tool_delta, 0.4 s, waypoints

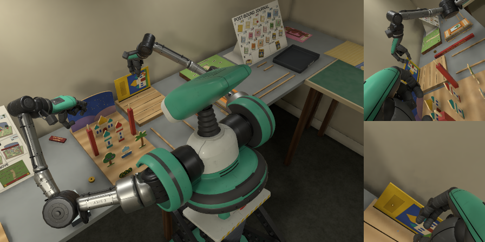R -222 803 1192, 1 100 0, -65 1 76, 14, tips 15 32 124, 23 61 126, 6 61 125, -10 40 66, -21 39 60. L -378 730 789, 16 96 21, -56 26 -78, 17, tips 17 -24 106, 17 -69 108, 7 -43 74, -10 -40 66, -21 -39 59. Base. Camera 992, 0 68 73, 100 0 0

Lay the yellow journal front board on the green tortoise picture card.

R497562498499500501501t500500501i500500500m500500500r500500500l500500500 L500500500t500500500i500500500m500500499r500500500l500500499 B500500500
